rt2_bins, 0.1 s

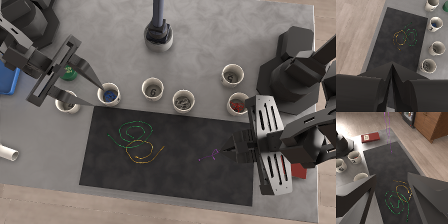R 328 -43 316, 19 78 -60, 98 -22 1, 38. L 382 243 353, 16 -47 -87, -94 -34 2, 0. Camera 451 153 831, -23 -7 -97, -24 97 -1

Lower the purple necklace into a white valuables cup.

0 129 130 126 136 126 128 108 125 110 129 124 127 123 255
